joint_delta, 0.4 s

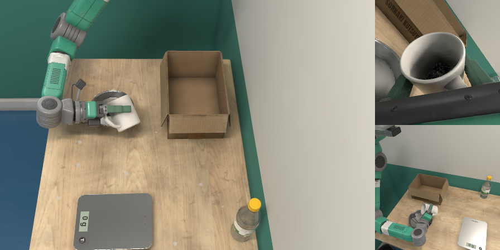R joints 94 36 -90 98 114 -101 34, 329 -16 115, -18 96 -23, 45 29 85, 77. Torso joints 172. Camera 1082 84 1163, -55 8 -83, 5 100 6

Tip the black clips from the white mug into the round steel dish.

R510508487492528497317490
